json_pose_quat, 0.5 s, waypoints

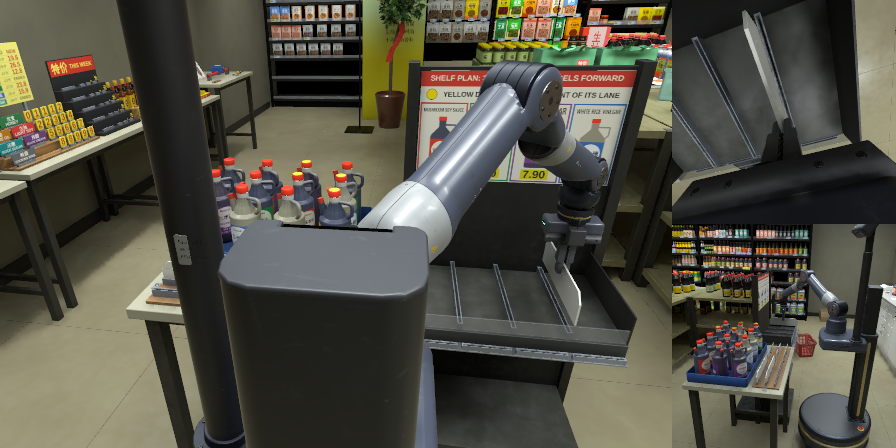R 495 -407 111, -1 0 -100, -1 -100 0, 3. Base. Camera -423 -52 642, 89 15 -44, 16 -99 -2
{"arm": {"position": [0.495, -0.407, 0.111], "rotation": [0.001, 1.000, -0.005, -0.003], "gripper": 0.003}, "base": [0.000, 0.000, 0.000]}

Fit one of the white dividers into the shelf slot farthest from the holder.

{"arm": {"position": [0.521, -0.412, 0.091], "rotation": [0.001, 1.000, -0.010, -0.003], "gripper": 0.000}}
